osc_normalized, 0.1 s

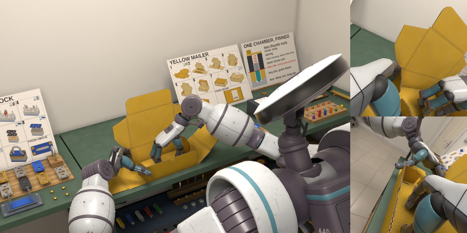R 771 56 903, 0 -1 -100, 19 98 -1, 38, tips 20 28 153, 30 85 154, 6 87 154. L 789 166 931, -4 -89 -45, -100 2 5, 119, tips 17 35 137, 28 -150 138, 6 -152 139. Base. Camera -561 690 1849, 80 -40 -45, -47 -88 -5

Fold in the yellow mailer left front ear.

[0.000, 0.000, 0.000, 0.000, 0.000, 0.000, 0.40, 0.000, 0.000, 0.000, 0.000, 0.000, 0.000, 0.000, 0.000, 0.000, -0.009, -0.006, 0.001, 0.000, 0.000, 0.000, -1.00, -0.012, 0.001, -0.006, 0.001, -0.008, -0.002, 0.000, 0.000, 0.000, 0.000, 0.000, 0.000]
